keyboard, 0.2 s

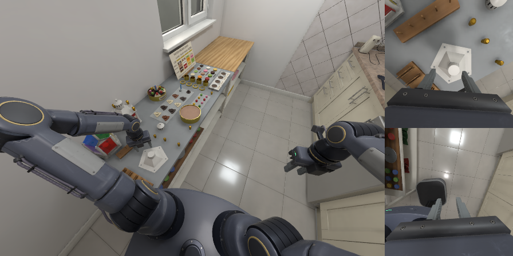R 379 474 171, 0 100 0, 97 0 -24, 35. L -280 655 369, -1 100 2, 93 0 37, 64. Base. Head 14 52. Camera 787, 0 79 62, 100 0 0

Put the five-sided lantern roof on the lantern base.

L> d16 f20 s6 e4
